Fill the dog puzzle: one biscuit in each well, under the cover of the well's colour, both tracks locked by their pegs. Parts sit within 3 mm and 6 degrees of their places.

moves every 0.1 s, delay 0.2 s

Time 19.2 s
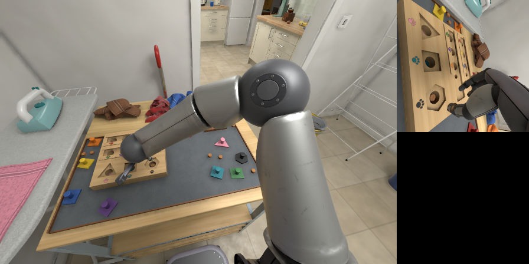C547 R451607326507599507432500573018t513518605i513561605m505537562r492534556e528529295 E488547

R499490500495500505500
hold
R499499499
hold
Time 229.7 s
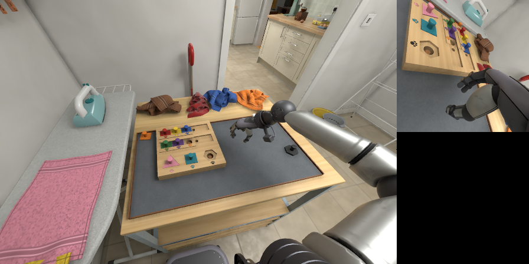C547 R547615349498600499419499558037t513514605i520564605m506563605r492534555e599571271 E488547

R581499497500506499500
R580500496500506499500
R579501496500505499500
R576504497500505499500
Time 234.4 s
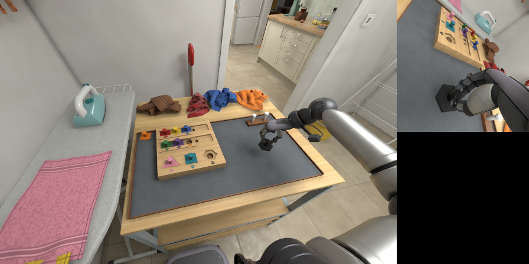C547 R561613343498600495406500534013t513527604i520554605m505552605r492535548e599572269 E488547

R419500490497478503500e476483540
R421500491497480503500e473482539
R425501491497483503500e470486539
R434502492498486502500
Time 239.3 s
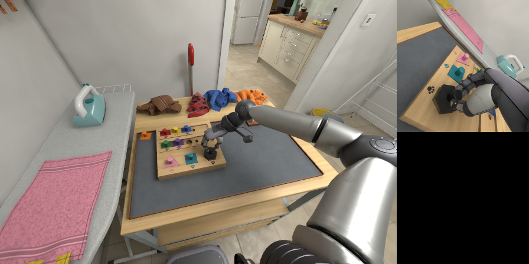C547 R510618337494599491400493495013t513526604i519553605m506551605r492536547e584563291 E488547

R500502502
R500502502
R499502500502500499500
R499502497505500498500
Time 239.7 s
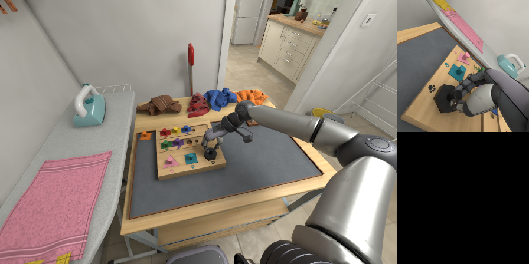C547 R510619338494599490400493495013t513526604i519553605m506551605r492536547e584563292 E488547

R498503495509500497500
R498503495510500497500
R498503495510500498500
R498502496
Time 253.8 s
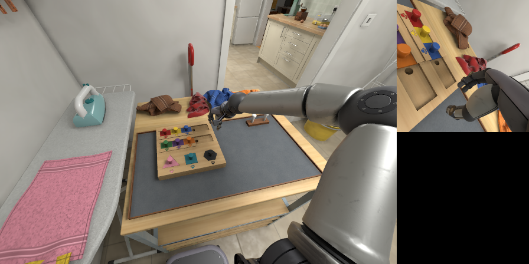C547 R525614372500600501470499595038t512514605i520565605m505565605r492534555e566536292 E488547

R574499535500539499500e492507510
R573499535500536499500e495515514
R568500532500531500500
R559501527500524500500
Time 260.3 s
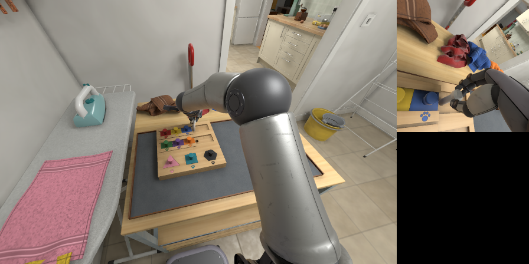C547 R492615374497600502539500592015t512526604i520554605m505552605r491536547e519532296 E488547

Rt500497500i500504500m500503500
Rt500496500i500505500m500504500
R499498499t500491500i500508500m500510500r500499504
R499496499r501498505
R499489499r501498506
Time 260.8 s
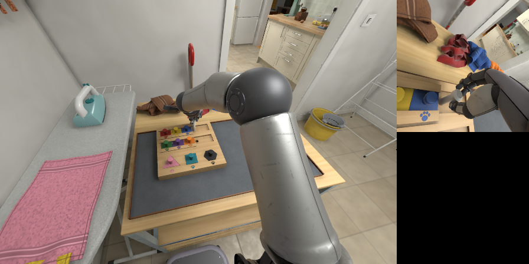C547 R492615374497600502539500592024t512522604i520559605m505556605r491536547e519532296 E488547

R503482500t500497500r500499505
R520481504m500501500e520492498
R540485508r500500502e530493500
R559492513e540495502
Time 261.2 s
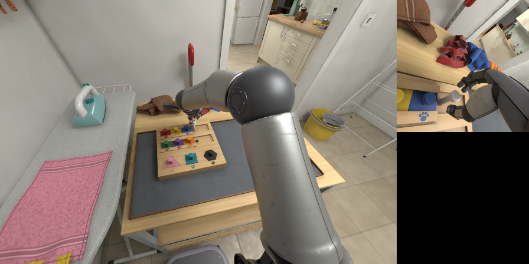C547 R493611374497600502539500592037t512515604i520564605m505564605r492534554e521530295 E488547

R570496516500500499500e543499503
R575498517
R577499517
R577499517499500499500
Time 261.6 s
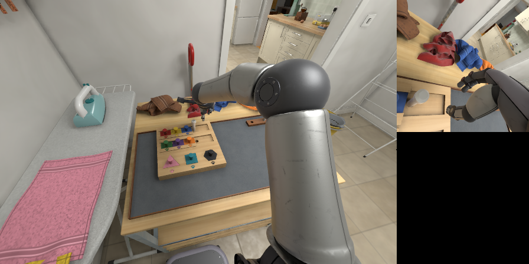C547 R511608379497600502539500592038t512514604i520564605m505564605r492534555e535529296 E488547

R577499517
R577499517e547518503
R577499517500500498500e546521502
R577499517e543526502
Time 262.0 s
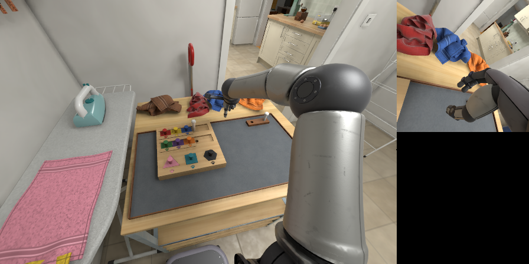C547 R540608385498600500538501592038t512514604i520564605m505564605r492534555e550533297 E488547

R576500517e538529503
R575501517500500499500e533534505
R572504516e527537507
R563510513500500499500e519537508
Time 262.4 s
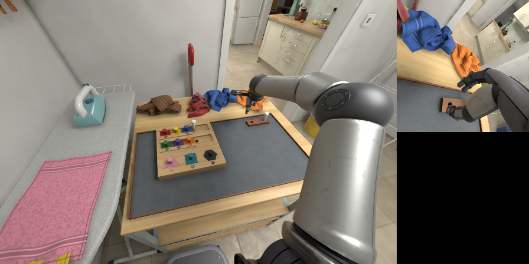C547 R563608391499600500538500592038t512514604i520564605m505564605r492534555e563542298 E488547

R550515510e512535509
R532517506
R516516503
R505510500
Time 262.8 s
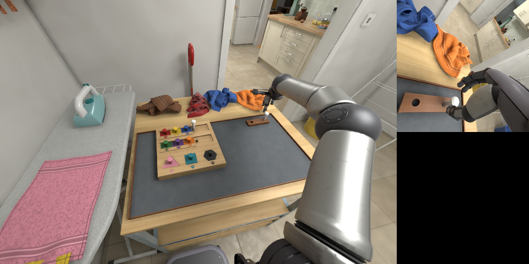C547 R583612395499600500538500592038t512514604i520564605m505564605r492534555e568554300 E488547

hold
R499501499
hold
hold
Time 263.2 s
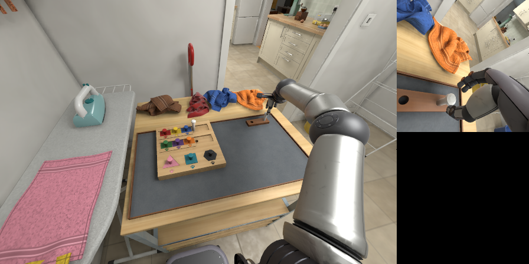C547 R586616396500600500538500592038t512514604i520564605m505564605r492534555e569556301 E488547

hold
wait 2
R498498498
hold
hold
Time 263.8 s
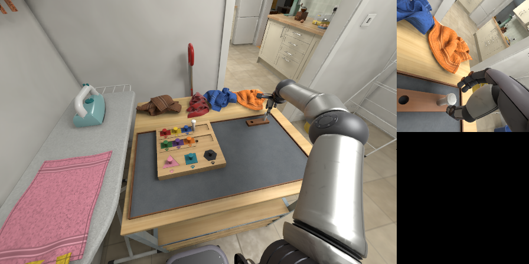C547 R586616396500600500538500592038t512514604i520564605m505564605r492534555e569556301 E488547

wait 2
R500504499t500505500i500496500m500495500
R500508499500501499500
R500511498t500505500i500496500m500495500
R500510499t500504500i500496500m500495500
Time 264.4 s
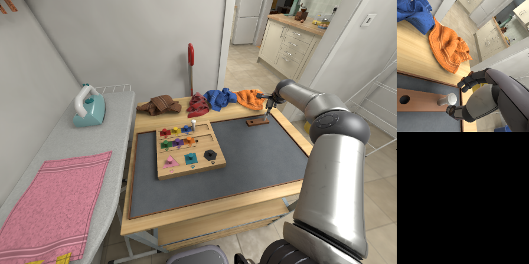C547 R586616396500600500538500592034t512516604i520563605m505562605r492534555e569556301 E488547

R499506499t500504500i500496500m500495500
R499503499i500496500m500495500
R499500499t500504500i500496500m500495500
Rt500504500i500496500m500495500
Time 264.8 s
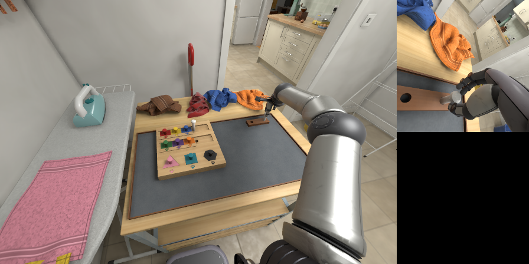C547 R586620396501600500539500592023t512521604i520558605m505556605r492534555e568557301 E488547

Rt500504500i500496500m500495500
Rt500499500i500496500m500499500
Rt500503499i500499500m500498499
Rt501510497i499498499m500496498r500500499
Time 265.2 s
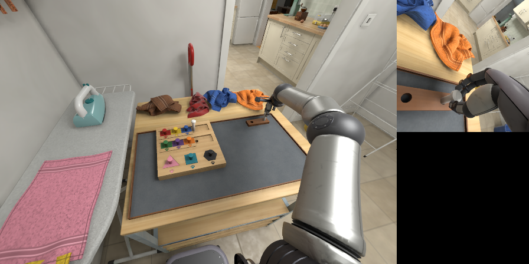C547 R586620396501600500539500592017t513523605i520554605m505551606r492534555e568557302 E488547

R499494499t502516495i499496498m500494497r500500497
R499484499t501514496i499495498
R490473495500497500500i499494498m500494497
R474465488500492500500m499493497r500500498
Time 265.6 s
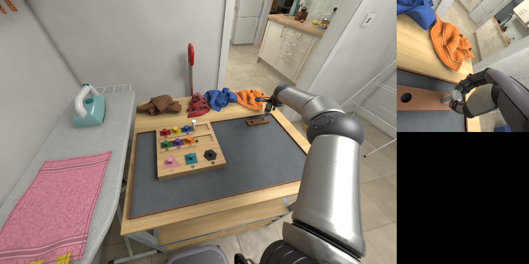C547 R586620396500600500539500592015t513525604i520554605m505551605r492534553e568557301 E488547

R455467479500486500500r500500498
R439476472500482501500t501513496i499493498r500500498e509462475
R429486467499478501500r500500498e508468476
R424494465499475501500t501514496r500500498e506475479
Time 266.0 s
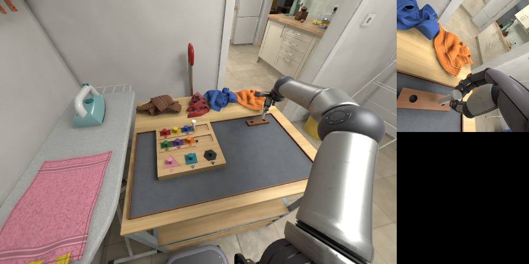C547 R574609391500600500527500596015t513525604i520554605m504551605r492534551e570546295 E488547

R422498465499472501500r500501498e504482483
R421499465499470501500e503488488
R421499465499469501500
R422499466499469501500
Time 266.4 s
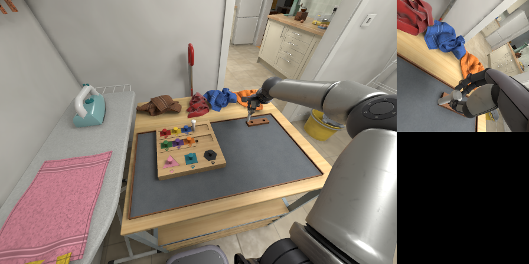C547 R552608381500600499502501600014t513525604i520553605m504551605r492534548e571538289 E488547

R422499466499470502500t500514496r500501499
R422500466499471502500
R424500466500474502500e489499507
R427501467500477501500
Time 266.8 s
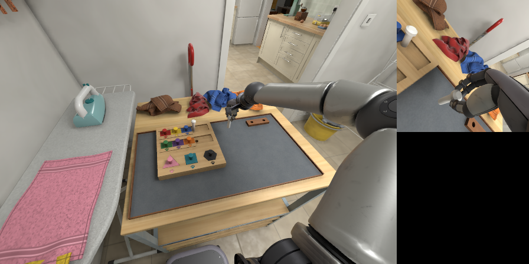C547 R527607370499600498467501595014t513525604i520553605m504551605r492535548e570536289 E488547

R435501471500481501500
R446503476499486501500
R461506483499491501500
R476508489500495501500
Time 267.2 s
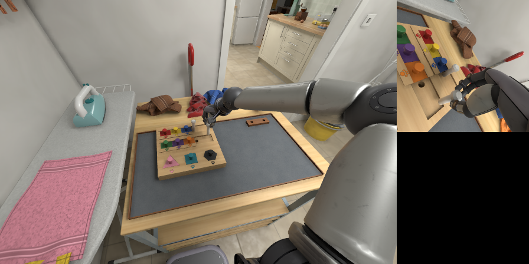C547 R502608359499600498443501582014t512525604i520553605m504551605r492535547e563534292 E488547

R488508494
R495505497500499500500
hold
hold
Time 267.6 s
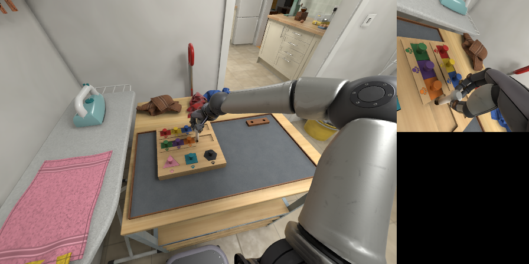C547 R496610356498600498439501579014t512525604i520553605m504551605r492535547e560534293 E488547

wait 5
R500500500
R500501501
R500503501
R499505500
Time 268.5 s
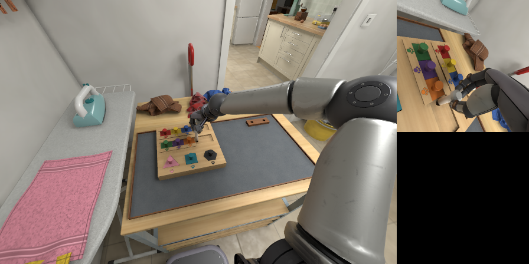C547 R496611356498600497439501579014t512525604i520553605m504551605r492535547e560534294 E488547

R499506499
R499506499
R499505499
R499505499
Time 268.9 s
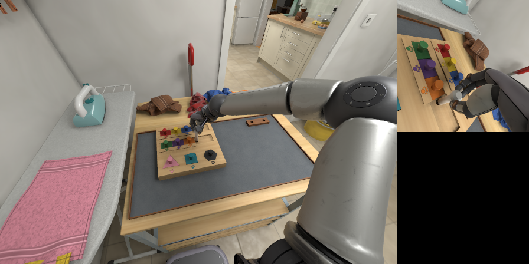C547 R496613357498600497439501579014t512525604i520553605m504551605r492535547e559534294 E488547

R499505499
R499505499
R499505499
hold
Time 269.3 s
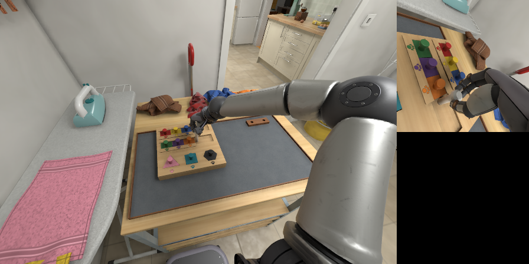C547 R496614357498600497439501579014t512525604i520553605m504551605r492535547e558535295 E488547

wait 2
R499501500t500507498i499496499m500497499
Rt501500500i500499500m500499500
R499500500t500498500i500502500m500501500
Rt500498500i500503500m500503500
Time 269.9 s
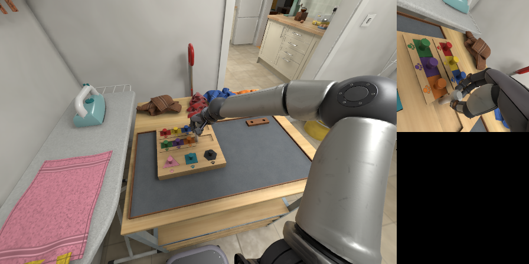C547 R496615357498600497439501579015t512524604i520553605m504551605r492535547e558535295 E488547

R500499499t500497500i500504500m500504500
Rt500493500i500508500m500510500r500499502
R499497499t500493500m500510500r500499504
R499495499501500500500m501507500r500498505
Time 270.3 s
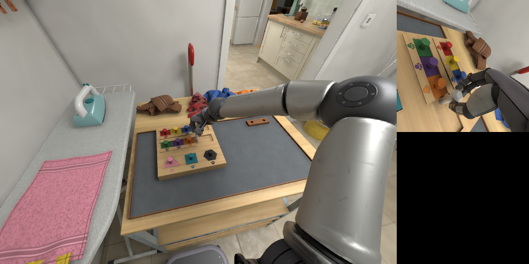C547 R496615357498600497439501579022t512522604i520557605m504555605r492535547e558535295 E488547

R499487499503500502500m501503500r500499505
R500479498506500505500r500500504e511493489
R501478498510501509500r500500503
R501483497513501512500i500501500
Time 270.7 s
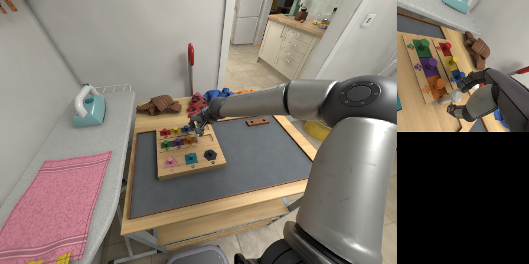C547 R496613357497600499439499579035t512516604i520563605m505563605r492533553e559533293 E488547

R502489497511501511500
hold
hold
hold
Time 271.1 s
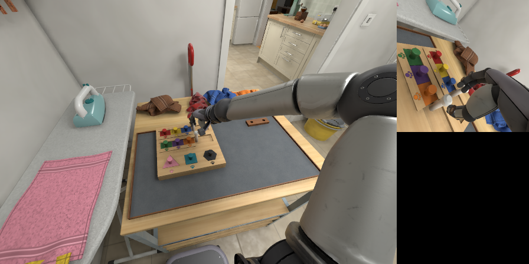C547 R496607357485598512441482579036t512515604i520564605m505563605r492533555e552524287 E488547

hold
hold
Rt501500500
Rt516504501i500510500m500505501r500500502
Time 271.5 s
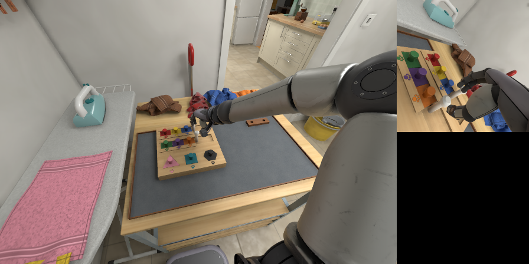C547 R496607357484598512441480579036t512515604i520564605m505563605r492533555e552523286 E488547

Rt536524494i501526497m500523502r500500516
Rt543542480i502543487m499541498r497524541
Rt529555466i501540482m498553484r494568537
Rt500553463i501528483m498542480r493585510
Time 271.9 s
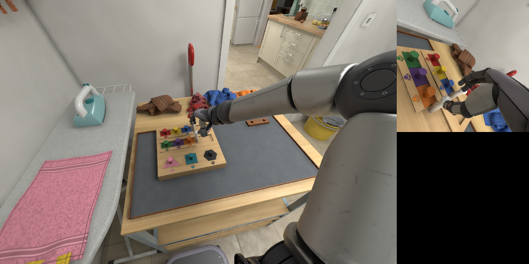C547 R496607357484598512441480579040t538526603i521581604m505577608r492532565e552523286 E488547

Rt490535474i500512491r497563489
Rt490517487i500503497
Rt496501500i497493507m500495504r501504497
Rt497487509i492468519m499461517r501480511
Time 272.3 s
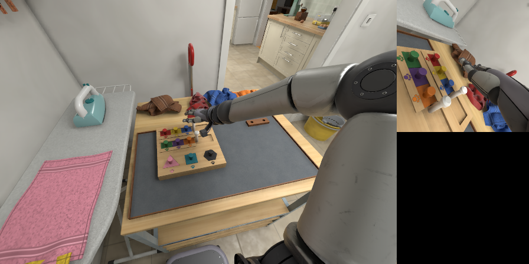C547 R496607357484598512441480579024t551585563i522616586m503627588r485617587e552523286 E488547

Rt490475512i492440520m500423503r503437509
Rt480465506i496436511m502421470r505421478
Rt473463496m502450461r505442456
Rt479474494i501479497m502484472r503477461
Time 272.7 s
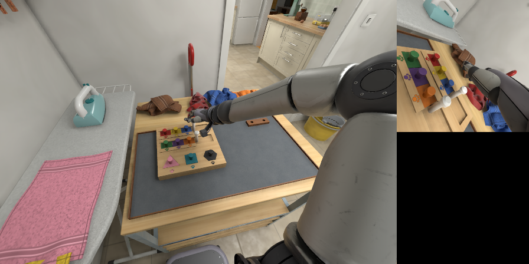C547 R496607357484598512441480579000t543570574i513574608m503568602r487574600e552523286 E488547

Rt488486496i501491498
Rt495495499i500495499m500499495r500500495
R499501499t498498498i500498499m500500496
R499508499500499501500t499499499i500499500e483496501
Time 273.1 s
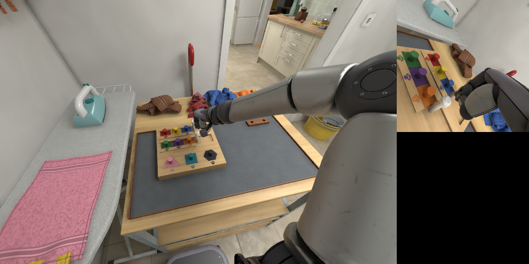C547 R496607357484598512441480579000t519538569i515542605m505536565r492534556e552523286 E488547

R499513499501499501500e473495503
R499513499e475497503
R499510500e481498503
R500508499e486500502
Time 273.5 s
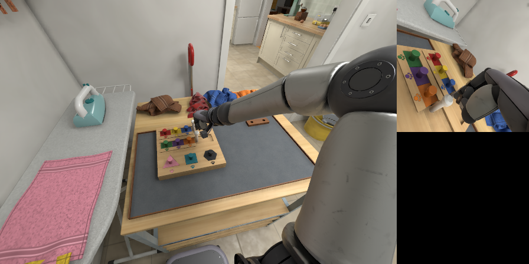C547 R496611357483598513441480578000t518537568i515540605m505536562r491534555e545522287 E488547

R500509498
R500511498
R500513498i500499500
R500514499
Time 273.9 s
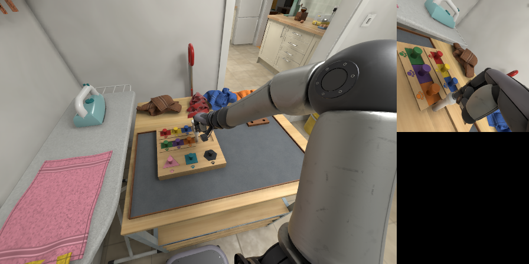C547 R496612357482597514441478578000t518537568i515541605m505536562r491534555e541522288 E488547

R501516499i500497499
R501516499
R501515500
R500512500
